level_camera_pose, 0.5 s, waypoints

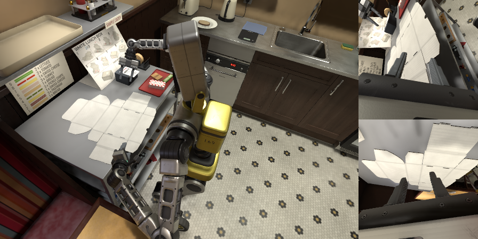R -265 800 1009, -20 81 -55, 98 22 -2, 50. L -189 868 538, -2 42 91, 28 87 -40, 50. Base. Camera 938, 7 75 66, 100 -9 0
R434700502480581445598522498050 L453717384498542591528587460050 B500500500

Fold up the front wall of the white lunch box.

R433692497480567429581471449050 L467731391489517598539591489050
